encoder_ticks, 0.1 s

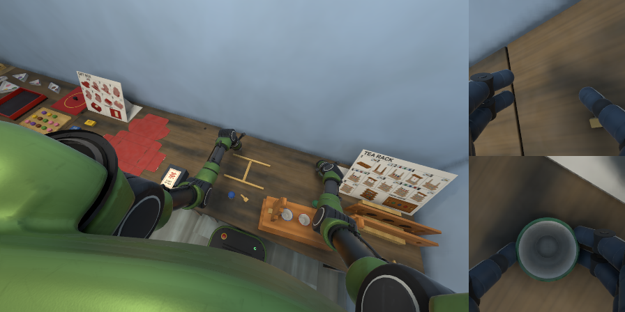R joints 13 25 45 31 -30 100, 684 -377 794, 24 -36 -90, -81 -58 2, 48, tips 0 -33 145, 12 33 147, -12 31 147. L joints 1 17 71 19 -72 47, 684 230 867, 62 26 -74, -30 -79 -54, 63, tips 0 41 145, 12 -40 147, -12 -40 147. Torso joints 730. Base. Camera 99 22 1720, 48 17 -86, 33 -94 0
2199,2337,2555,2397,1709,3188,48,0,-33,145,12,33,147,-12,31,147,2056,2238,2853,2263,1234,2586,63,0,41,145,12,-40,147,-12,-40,147,730,0,0,2048

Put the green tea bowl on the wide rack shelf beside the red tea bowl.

2198,2327,2590,2376,1689,3213,33,0,-24,144,12,26,146,-12,25,146,2056,2238,2853,2263,1234,2586,63,0,41,145,12,-40,147,-12,-40,147,730,0,0,2048
